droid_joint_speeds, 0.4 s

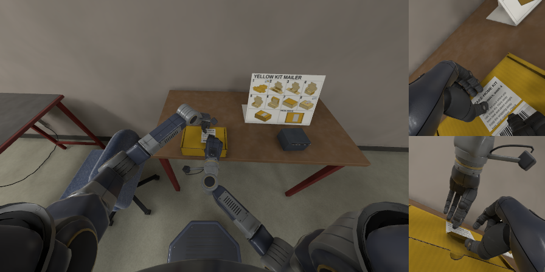R joints -27 0 -15 87 86 48 -78, 523 -26 105, 81 -1 -59, 58 -16 80, 12, tips 18 26 125, 15 63 125, 6 43 70, -10 41 62, -22 40 56. L joints 13 53 -62 69 35 -59 26, 611 -11 93, 0 -11 -99, -93 37 -4, 18, tips 17 -29 125, 21 -62 126, 4 -62 125, -12 -63 122, -28 -65 109. Torso joints 609. Base. Head 0 52. Camera 109 1 664, 62 0 -78, 0 -100 0

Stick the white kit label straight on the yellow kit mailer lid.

[0.21, -0.58, 0.27, 0.74, 0.09, -0.50, -0.23, 0.88, -0.006, 0.003, 0.001, 0.000, 0.000, 0.000, 0.000, 0.001, 0.006, 0.000, 0.000, 0.007, 0.002, 0.000, 0.006, 0.00, 0.00, 0.00, 0.00, 0.00, 0.00, 0.00, 0.86, -0.005, -0.007, -0.003, 0.000, 0.000, 0.000, 0.000, 0.004, 0.000, 0.000, 0.000, 0.000, 0.000, 0.000, 0.000, 0.000, 0.000, 0.000, 0.000, 0.00, 0.00]
